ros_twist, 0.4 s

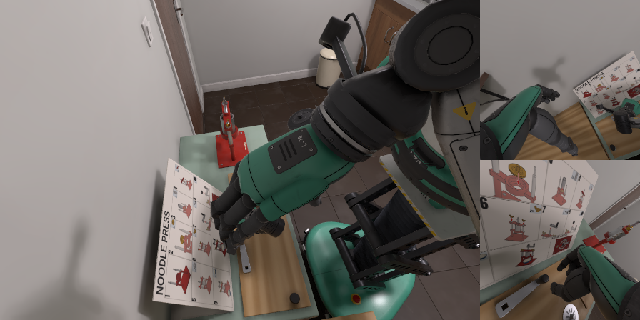R 554 -36 103, 0 -1 -100, 50 -86 1, 14, tips 15 26 124, 15 67 126, 7 43 74, -10 40 66, -21 39 60. L 512 156 562, 0 0 -100, -100 0 0, 96, tips 15 12 123, 21 -106 124, 4 -106 125, -13 -107 122, -28 -104 102. Base. Camera 553 306 837, -4 -66 -75, -98 17 -9

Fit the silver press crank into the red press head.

right_twist: {linear: {x: 0.015, y: 0.015, z: -0.017}, angular: {x: 0.00, y: 0.01, z: 0.00}}
right_gripper: {position: 0.014}
right_thumb: {thumb_x: 0.000, thumb_y: 0.000, thumb_z: 0.000}
right_index: {index_x: 0.000, index_y: 0.000, index_z: 0.000}
right_middle: {middle_x: 0.000, middle_y: 0.000, middle_z: 0.000}
right_ring: {ring_x: 0.000, ring_y: 0.000, ring_z: 0.000}
right_little: {little_x: 0.000, little_y: 0.000, little_z: 0.000}
left_twist: {linear: {x: 0.000, y: 0.000, z: 0.000}, angular: {x: 0.00, y: 0.00, z: 0.00}}
left_gripper: {position: 0.096}
left_thumb: {thumb_x: 0.000, thumb_y: 0.000, thumb_z: 0.000}
left_index: {index_x: 0.000, index_y: 0.000, index_z: 0.000}
left_middle: {middle_x: 0.000, middle_y: 0.000, middle_z: 0.000}
left_ring: {ring_x: 0.000, ring_y: 0.000, ring_z: 0.000}
left_little: {little_x: 0.000, little_y: 0.000, little_z: 0.000}
cmd_vel: {linear: {x: 0.000, y: 0.000}, angular: {z: 0.000}}
